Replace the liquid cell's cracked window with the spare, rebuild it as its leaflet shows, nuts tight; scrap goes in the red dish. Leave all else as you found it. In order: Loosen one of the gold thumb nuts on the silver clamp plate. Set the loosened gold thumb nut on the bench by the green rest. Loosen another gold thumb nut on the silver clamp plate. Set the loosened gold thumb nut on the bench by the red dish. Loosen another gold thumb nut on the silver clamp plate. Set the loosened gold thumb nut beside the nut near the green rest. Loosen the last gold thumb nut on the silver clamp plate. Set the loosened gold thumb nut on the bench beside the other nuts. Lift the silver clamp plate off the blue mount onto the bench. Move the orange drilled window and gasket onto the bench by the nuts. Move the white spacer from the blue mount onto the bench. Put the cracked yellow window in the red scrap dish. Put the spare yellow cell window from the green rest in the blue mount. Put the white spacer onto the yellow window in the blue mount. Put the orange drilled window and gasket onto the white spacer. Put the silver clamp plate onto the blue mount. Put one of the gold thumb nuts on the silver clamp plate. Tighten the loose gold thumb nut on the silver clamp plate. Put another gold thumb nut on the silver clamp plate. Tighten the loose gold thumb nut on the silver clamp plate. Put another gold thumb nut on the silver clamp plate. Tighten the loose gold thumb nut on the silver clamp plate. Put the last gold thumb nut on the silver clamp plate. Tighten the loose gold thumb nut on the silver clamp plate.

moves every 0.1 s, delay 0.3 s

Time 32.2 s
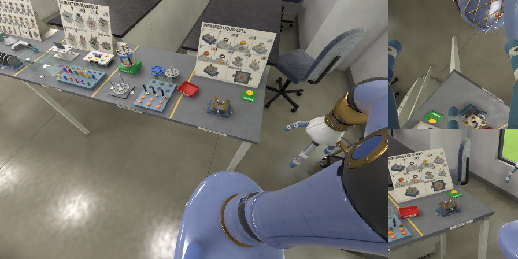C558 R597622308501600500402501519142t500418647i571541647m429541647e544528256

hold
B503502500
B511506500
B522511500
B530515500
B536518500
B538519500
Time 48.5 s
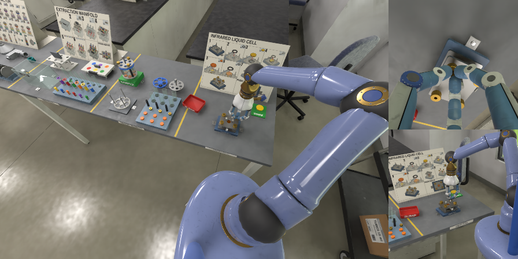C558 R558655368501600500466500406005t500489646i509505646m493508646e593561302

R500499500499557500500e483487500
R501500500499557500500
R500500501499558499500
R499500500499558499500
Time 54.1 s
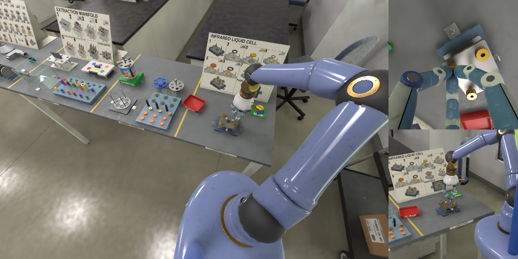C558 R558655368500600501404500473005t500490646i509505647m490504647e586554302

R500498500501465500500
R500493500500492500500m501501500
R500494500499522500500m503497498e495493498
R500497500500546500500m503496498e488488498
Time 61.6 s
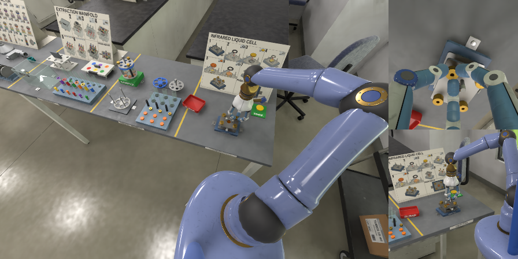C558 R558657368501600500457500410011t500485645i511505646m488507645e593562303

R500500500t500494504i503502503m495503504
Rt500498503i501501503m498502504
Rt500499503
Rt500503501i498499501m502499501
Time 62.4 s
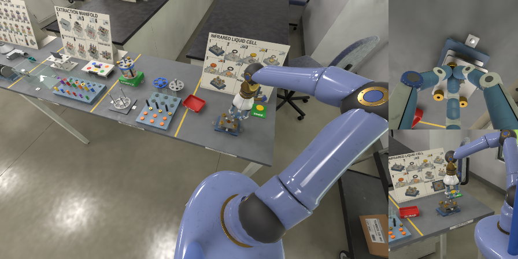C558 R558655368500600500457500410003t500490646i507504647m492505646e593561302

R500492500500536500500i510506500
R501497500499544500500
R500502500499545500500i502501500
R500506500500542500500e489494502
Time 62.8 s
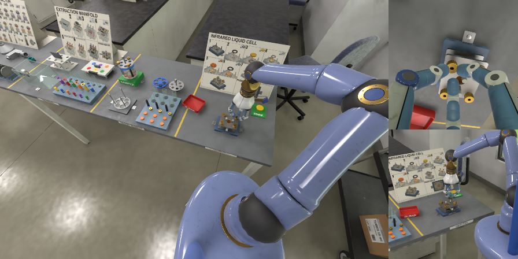C558 R558653368500600500436500423018t500483647i514508647m486508647e591559301

R500510500500529500500
R500513500500512500500
R500510500
hold
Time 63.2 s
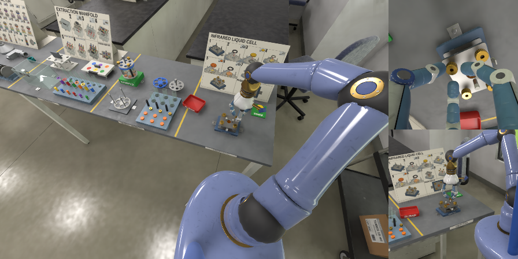C558 R558654368500600500403500477025t500480647i518510647m482510647e586554301

hold
Rt500501500i499499500m502499500
Rt500505500i496498500m505497500
hold
Rt500505500i496498500m505497500
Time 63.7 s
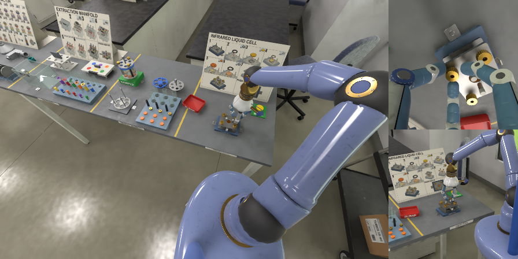C558 R558658368500600500402500482025t500480647i518510647m482510647e585555303

Rt500501500i495497500m501499499
hold
Ri495497500
Rt500505498i496498497m507496497
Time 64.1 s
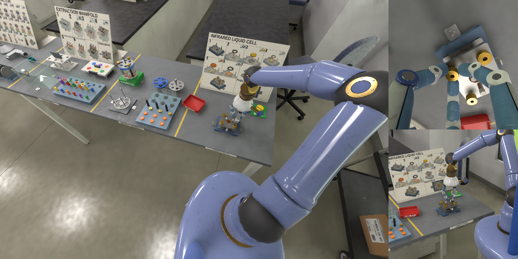C558 R558658368500600500402500482016t500484647i514508647m486508648e585555303

Rt500509496i492495495m512493495
Rt500510496i491495494m513493494
Rm511493494
Rm511493494
Ri490495494
Rm512493494
Rt500509496
Rm512492493
R500499500500488500500i489495494m513492493
R499499500500471500500t500510495
R500499500500461500500
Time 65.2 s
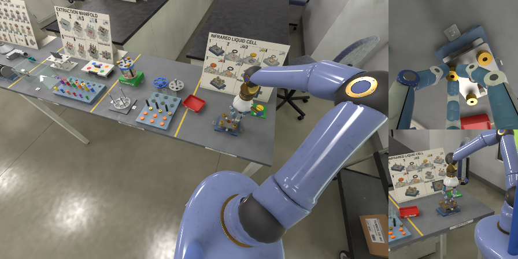C558 R558658368500600500402500482013t500485647i511506646m487508647e585555303

R499499500500459500500t500511495i487494493m515491492
R499499500501459501500
R499498500501459501500e515512500
R499497500500471500500t500512494i487494492
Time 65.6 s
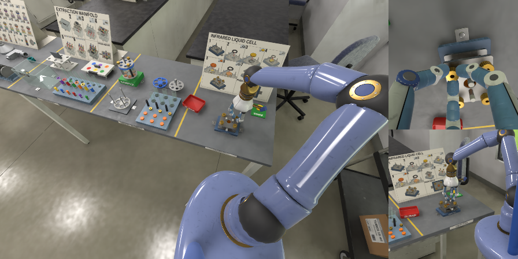C558 R558658368500600500419500441013t500485647i511506646m487507647e588557303

R499496500
R499494500500498500500
R499491500
R498491500
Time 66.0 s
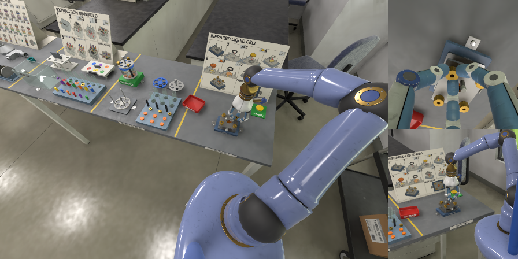C558 R558658368500600499456500410013t500485647i512506646m487507647e593562303

R499496499t500507497i491495495m510495494
Ri494496497m508496495
Rt500505498i493496496m509496495
Rt500499503i503502504m500501503
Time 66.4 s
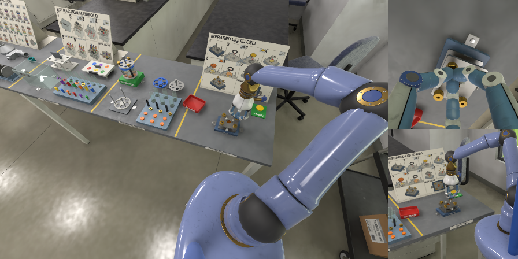C558 R558655368500600500457500410000t500492643i506504643m493503644e593561303

Ri502501504
Rt500501502i501500503m501500502
Rt500504500i497498500m504498500
R500498500500506500500t500494500i505503500m494504500
R500494500500519500500t500488500i510506500m488508499
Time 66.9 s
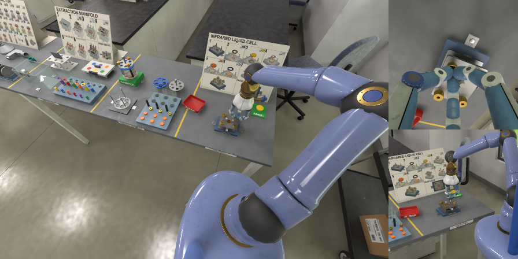C558 R558655368500600500457500410002t500491646i508505646m492504646e593561302

R500492500500532500500m489507499
R500495500500542500500t500493500m493504500
R500500501499546500500
R500505500499544500500e488493502
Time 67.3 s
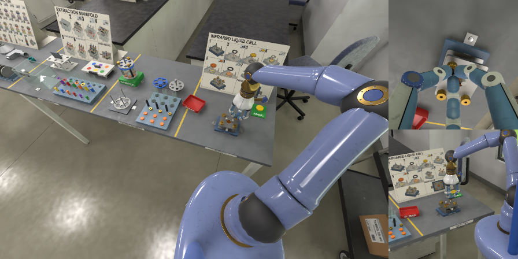C558 R558654368500600500445500417010t500487647i511506647m489506647e592559302

R500509500499534499500e492497503
R500512500500517500500
R500511500
hold
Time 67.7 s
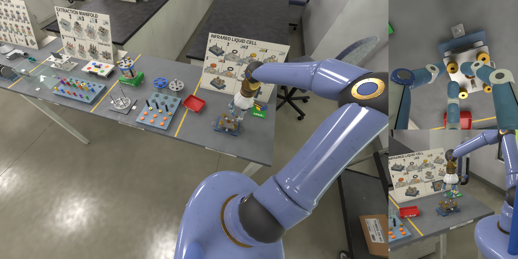C558 R558654368500600500405500468025t500480647i517510647m482510646e586554301

hold
hold
R500500500t500505500i495497500m504498500
hold
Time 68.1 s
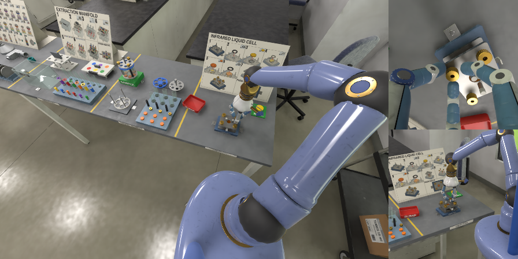C558 R558658368500600500402500483025t500480647i518510647m482510646e585555303

Rt500505500i495497500m504497500
Rt500505500i495497500m504497500
Rt500500499i495497500m500499500
Rt500503498i496498497m504498498
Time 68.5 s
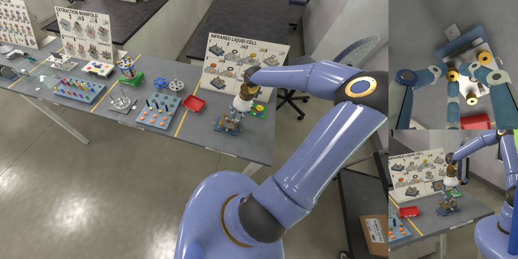C558 R558658368500600500402500482018t500483647i514508647m485509647e585555303

Rt500508496i491495494m509495495
Rt500510496i490494493m511494494
Rm510494495
Rt500508497m509494495
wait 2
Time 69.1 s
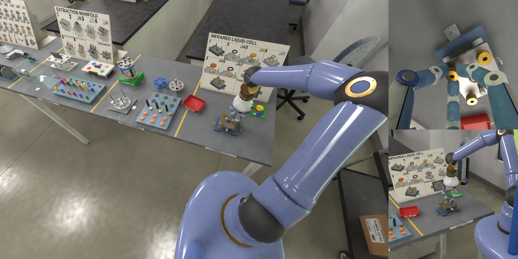C558 R558658368500600500402500482013t500485647i512507647m487508646e585555303

R499499500500483500500
R499499500500465499500
R500499500501459500500
R500499500501459500500t500510495i489494494m511494494
R499500500500459500500t500511494i488493493m512493493
R499499500500462500500t500512494m513492493e514513501
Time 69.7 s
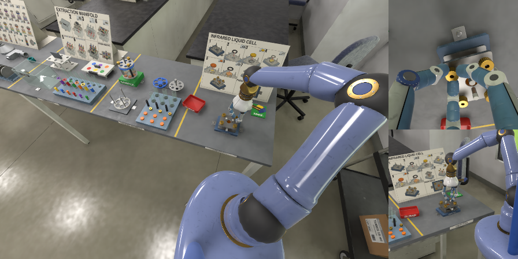C558 R558658368501600500413500451013t500485647i511506646m487507646e587557303

R499498500500477501500i487492493
R499497500500492501500
R499494500
R499493499
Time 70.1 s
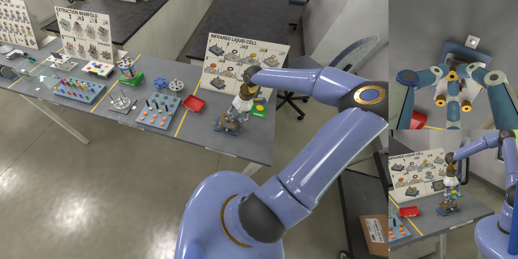C558 R558658368501600500454500411013t500485647i512506646m487508646e593561303

R500495499
hold
hold
hold
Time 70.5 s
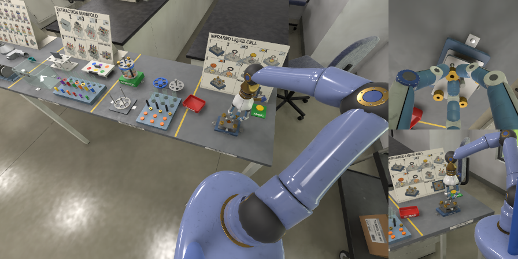C558 R558656368500600500457500410013t500485647i512506646m487508646e594561303

R503493503500516500500
R507487505500533499500
R509490506499543499500
R511496507499549500500
R511500508500552500500
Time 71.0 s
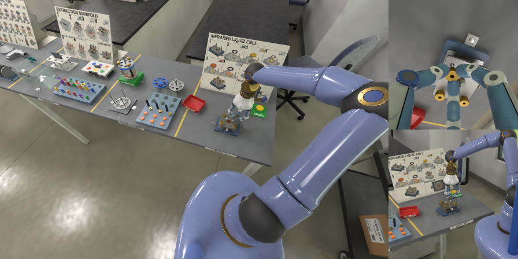C558 R558654368500600500448500415013t500485647i512506646m487508646e593560302

R511500508500552499500e489494503
R511500508499552499500m512491493e490496503
R512500508500552500500e489495503
R512499507500552500500e489495503
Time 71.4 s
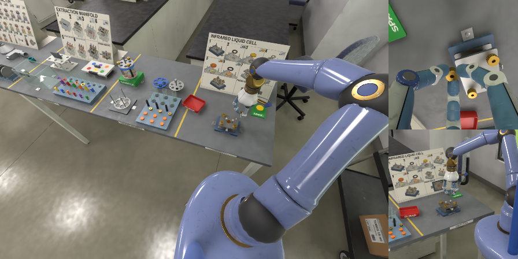C558 R563652371500600500404500470013t500485647i511506646m487508646e587555302

R511499507500552499500e490497505
R511500508500552499500
R512500508500552500500
R512500507500553500500
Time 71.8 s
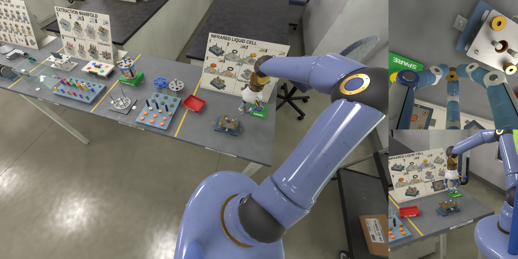C558 R568652375500600500413500548013t500485647i511506646m487507646e582553303

R511502507499552499500
R510512507499547499500
R508524505500539500500
R505534503501523500500
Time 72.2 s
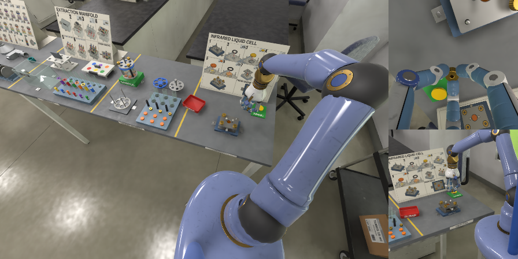C558 R573652378500600500474500597013t500485647i511506646m487507646e578553306

R502538501
R500530499e506514510
R499517499
R500507499
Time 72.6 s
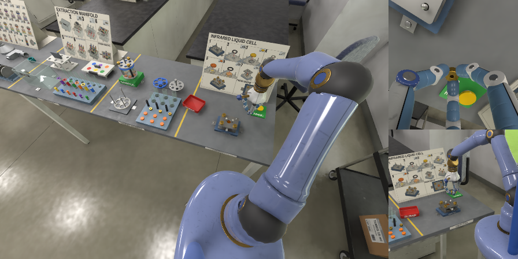C558 R577661380500600500530500595013t500485647i511506646m487507646e575556311

R500502500500500500500
hold
R500500500
Rt500509496i491494495m509493495
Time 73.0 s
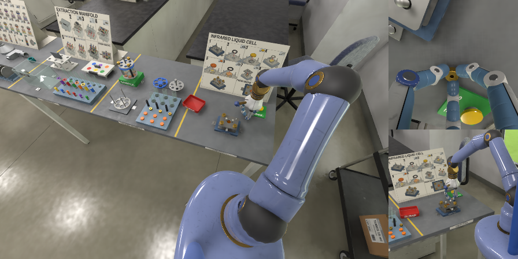C558 R577670380500600500531500595013t500485647i511506646m487507646e577561314

Rt500503499i497498499m503498499
Rt500499500i501500500m499500500
Rt500499500i501501500m499501500
Rt500498500i501501500m499501500
Rt500498500i502501500m498501500
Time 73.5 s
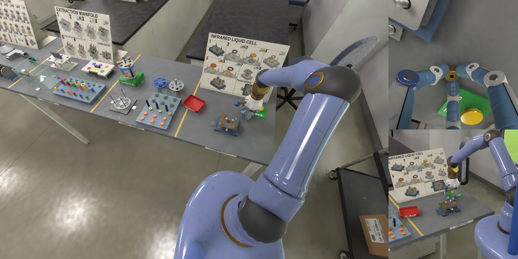C558 R577670380500600500531500595014t500485647i512506647m487507646e577561315

Rt500496499i503502499m497502499
Rt500497499
Ri504502500m498501500
hold
R500499500
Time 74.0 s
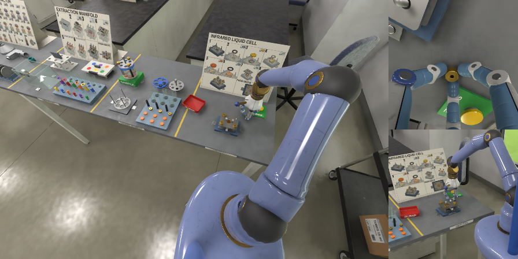C558 R577671380500600500531500595021t500480647i515508646m484509646e577561315

R500496500500501500500
R500492500
R500486500
R500483500
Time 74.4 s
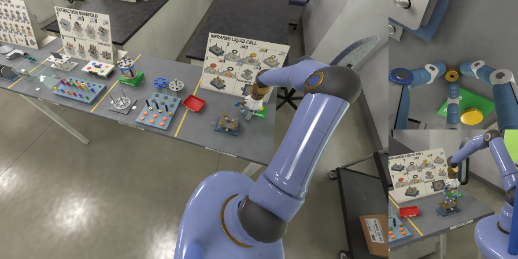C558 R577670380500600500531500595025t500479646i518510647m482510646e577561314

R500488500
hold
hold
hold
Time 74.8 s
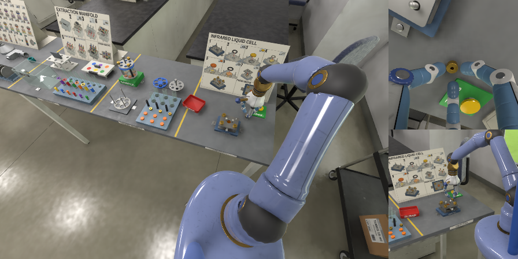C558 R577664380500600500532500595025t500479646i518510647m482510646e576558313

R500484500t500502500i497499500m502499500
R498469500500504500500t500507500i496498500m507496500
R490470497500520500500t500510501i495498500m508495500
R482480496499538500500t500504501i495497500m504498500
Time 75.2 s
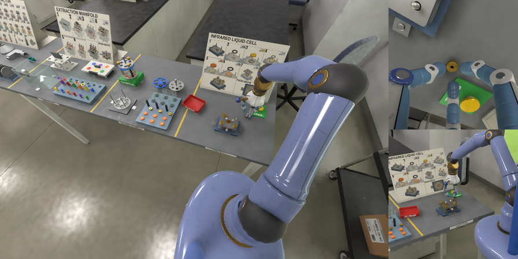C558 R577663380500600500532500595025t500479646i518510647m482510646e576558312

R477490496499547500500t500504500i495497500m504498500
R476496495499550500500i499499499m502499499e479491499
R477499494499550500500t500507497i493496496m508495496e481493499
R477500495499550500500t500501500i498499500m501499500e479493499
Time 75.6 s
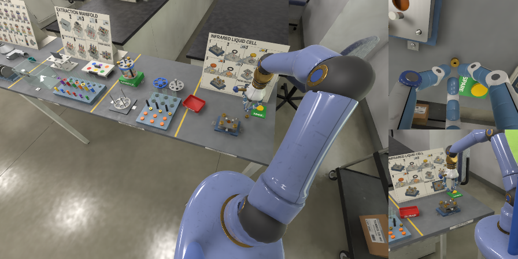C558 R571652379500600500566500575011t500487647i513507647m489506647e570551308

R476500494499550500500t500504498i494496497m506497497e478494499
R476499495500550499500t500508496i489494494m511494494e478494498
R476500495500550499500t500499501i501501501m498501501
R476500495499550500500
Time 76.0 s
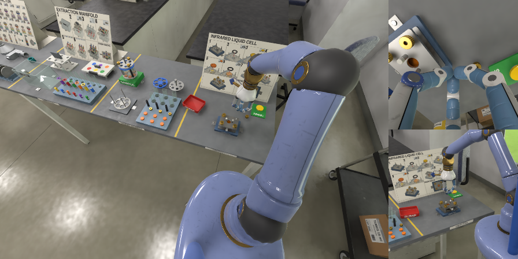C558 R561652377500600500600500508003t500491646i508505645m492504645e561548308

R476500494499550500500
R477501495500549499500
R481505496500540499500t500499500
R487508497500528500500
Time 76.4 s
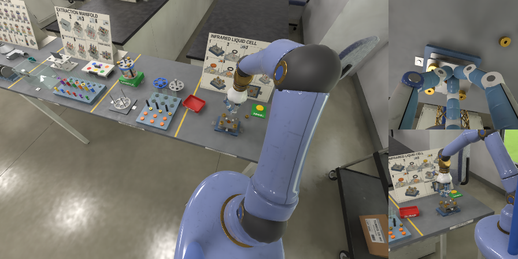C558 R550652375500600500577500436003t500490646i508505646m492505646e551545307

R494506498500514500500
R498502499499504500500
hold
R500500500500500500500
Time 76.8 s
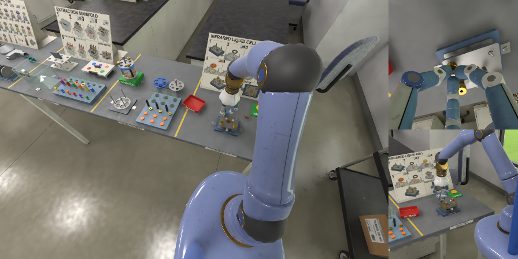C558 R542654373500600500534500406005t500489647i509505646m491505646e543545307

hold
R500501500
R501505500
R501508499500496500500
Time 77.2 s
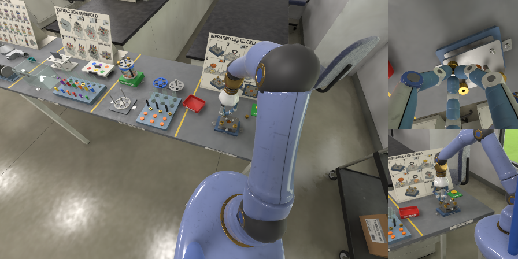C558 R542654373500600500532500405005t500489647i509505646m491505646e542545307

R500506499501475500500
R500503499500454501500
R500503499500444501500e518502502
R499503499500441500500m500501501
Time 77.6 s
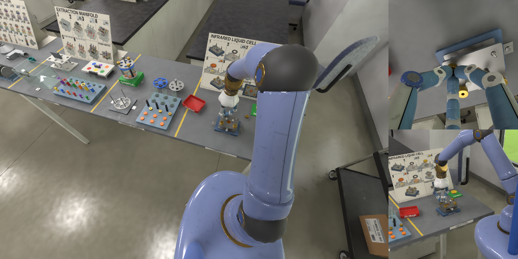C558 R542656373500600500540500408005t500490646i509506646m491505646e542546308

R499503499500441500500t500499501i501499501
R499503499500442501500i501499501
R500503499500441501500
R499503499500441500500i501497501m500502501e519505502
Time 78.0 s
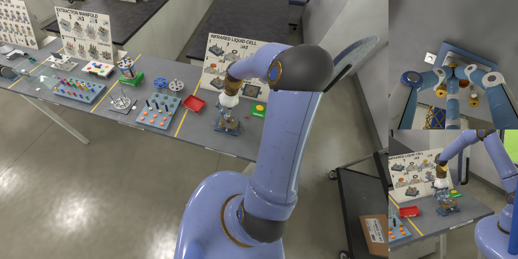C558 R542656373500600501595500468005t500490646i509506646m491505646e548546308

R499503499500441500500
R499503499500442501500
R499503499499441501500t500499501i502496500
R499503499499441501500t500499500i502495500
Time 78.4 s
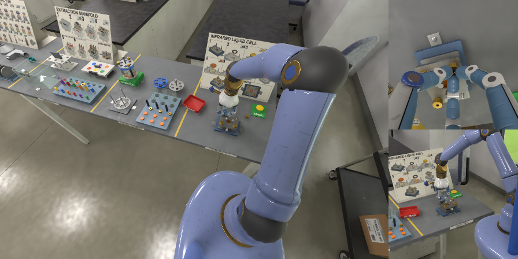C558 R542656373501600501585499553005t500490646i509508647m491505647e555547308

R499504499500442501500t500500499i502494500m499500500
R499503499500442500500
R499503499500441500500t500501500i502495500e520510504
R500503499500441501500i502495500
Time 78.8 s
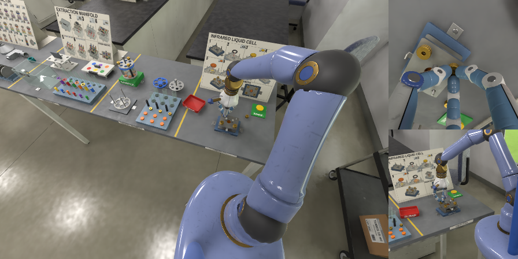C558 R542656374500600501512499599006t500489647i509507647m491506647e562549309

R500503498499442501500m501500500
R500503499500441500500
R500503499500441500500i501499500m502500499
R500503499500442500500m503501499e520515504
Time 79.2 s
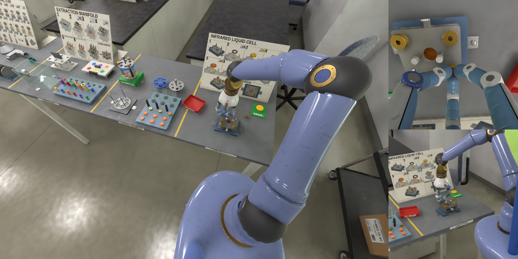C558 R542656374500600501431499572006t500490647i510504647m489506647e570552309

R500503499500442500500t500499500i500501500
R500502499500441500500i500502500
R500502499500441500500i500502500m504501500
R500502499500442501500i500503500m505502500e518517503
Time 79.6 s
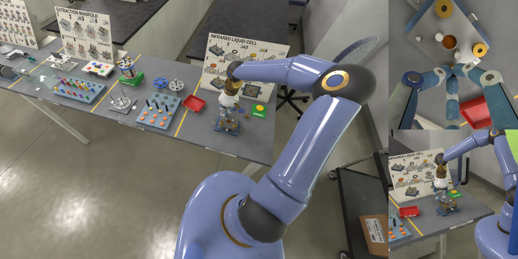C558 R542656373500600500400500492006t500490647i510502647m489505647e578557310

R500502499501442501500
R500501500501445500500i499502500
R500497500500466500500i499501500m503501499
R500493500500492500500
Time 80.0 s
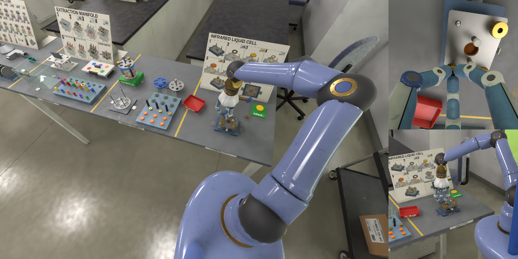C558 R542656373500600500443500418006t500489646i510504646m491505647e585563312

R500494500500522500500m499499500e496494498
R500498500499546500500m498499500e491489498
R500500500499556500500t500501500m497499500
R500500500499558499500
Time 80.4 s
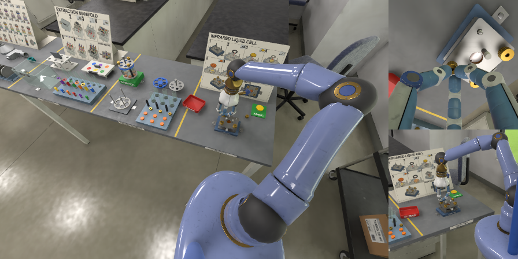C558 R542654373500600500474500404005t500489647i509506646m494506646e588566312

R500499500499558499500e484486497
R500499500500558500500
R500500500500558500500
R500500500499558500500
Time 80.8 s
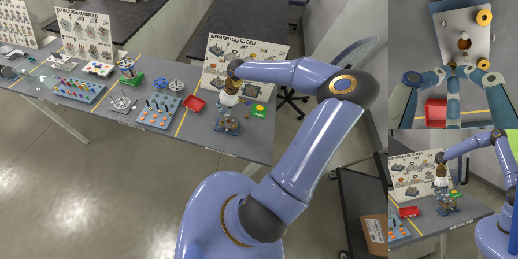C558 R542655373500600500410500456005t500490647i509506646m491505646e583560311

R500500500499557500500e484491499
R501500500499557499500
R500500500499557499500
R500500500499557500500
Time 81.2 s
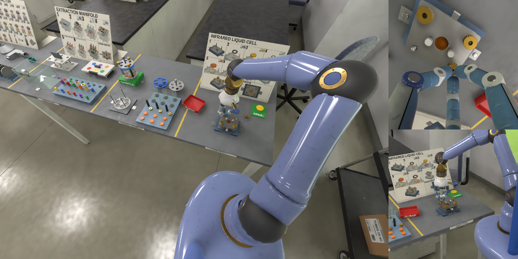C558 R542654373500600500409500542005t500490647i509506646m491505646e575554309

R500500500500558500500e486493498
R500499500500558499500
R500500500499557500500
R500500500499557500500
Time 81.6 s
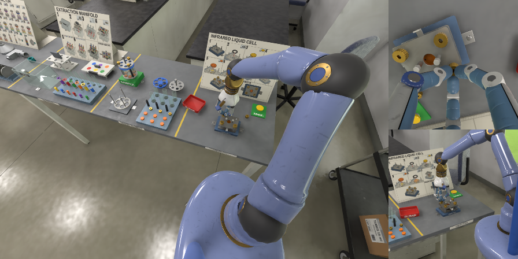C558 R542654373500600500475500597005t500490647i509506646m491505646e567550308

R501500500500558499500
R500499500500557499500
R500500499499557500500e488497499
R501500500499558500500
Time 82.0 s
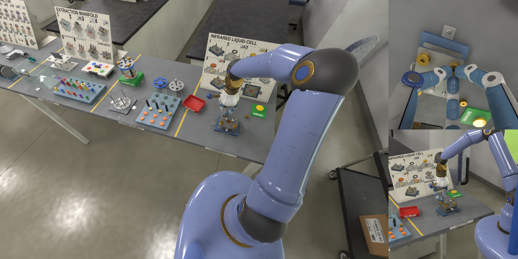C558 R542654373500600500559500581005t500490647i509506646m491505646e560547308

R501500500500558499500
R499499500500557499500
R500500500500557499500
R501500500499558499500e488499500
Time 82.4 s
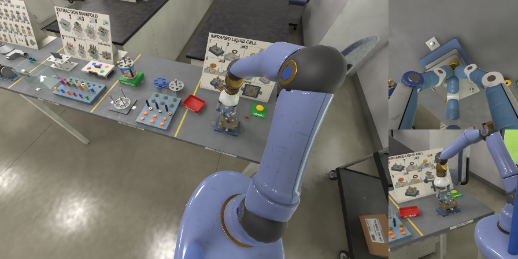C558 R542654373500600500600500505005t500490647i509506646m491505646e553546307

R500500500499558500500
R500501500500553500500
R500505500500533499500
R500508500
